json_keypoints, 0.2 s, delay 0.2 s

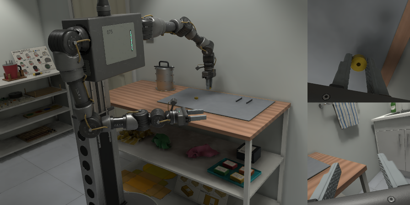R 475 137 933, 80 61 0, 61 -80 0, 64. L 186 815 856, 1 0 -100, 11 99 0, 24. Base. Camera 1071 -1029 1438, -57 76 -32, 81 58 -7
{"right": {"points": [379.0, 64.6, 932.2, 449.2, 170.6, 932.6, 499.9, 103.9, 932.5]}, "left": {"points": [184.9, 814.9, 976.0, 188.1, 836.7, 856.0, 183.2, 792.8, 856.0]}, "base": [0.0, 0.0, 0.000]}

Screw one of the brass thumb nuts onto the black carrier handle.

{"right": {"points": [380.2, 64.3, 931.6, 450.4, 170.3, 932.1, 501.1, 103.6, 932.0]}, "left": {"points": [186.1, 814.7, 976.1, 188.4, 830.1, 856.1, 184.9, 798.9, 856.2]}, "base": [-66.3, -1.3, 0.040]}
